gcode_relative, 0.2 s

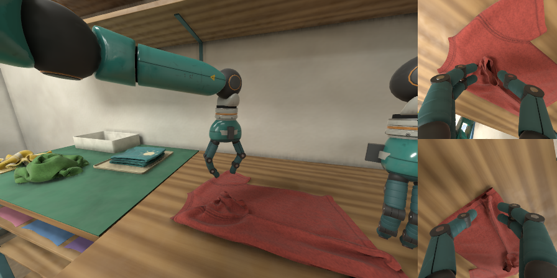R 474 -211 90, -10 0 -100, -87 48 9, 36, tips 0 -27 146, 12 26 147, -12 26 147. L 566 97 100, 0 1 -100, 52 -85 -1, 36, tips 0 27 146, 12 -26 147, -12 -26 147. Base. Head 18 14. Camera 197 28 286, 92 29 -24, 30 -95 0

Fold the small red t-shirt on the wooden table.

T1 G91 G1 X0.0 Y0.0 Z0.0 A-0.1 B-0.2 C-0.6 S36.5
T2 G91 G1 X-0.5 Y0.7 Z0.3 A0.0 B0.0 C-0.8 S35.7
